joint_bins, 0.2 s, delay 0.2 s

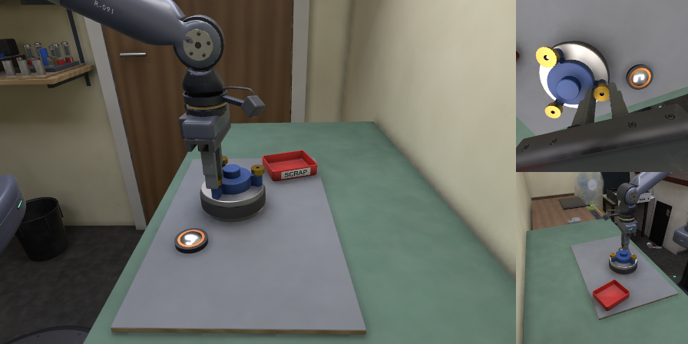R joints 12 44 74 0 62 -166, 566 -106 95, 1 0 -100, -43 -90 0, 23. Torso joints 480. Camera 496 -613 365, 25 85 -46, 95 -30 -3

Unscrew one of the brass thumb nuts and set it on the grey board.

128 128 128 128 128 160 84 128
